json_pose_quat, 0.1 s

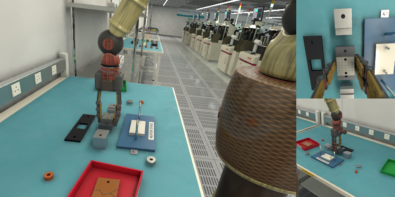R 585 222 896, 0 0 -100, -93 -37 0, 48. Camera 228 767 1257, 33 -86 -38, -91 -39 11
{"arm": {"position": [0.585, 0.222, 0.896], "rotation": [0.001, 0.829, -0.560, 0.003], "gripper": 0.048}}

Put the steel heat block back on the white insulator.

{"arm": {"position": [0.558, 0.211, 0.927], "gripper": 0.039}}
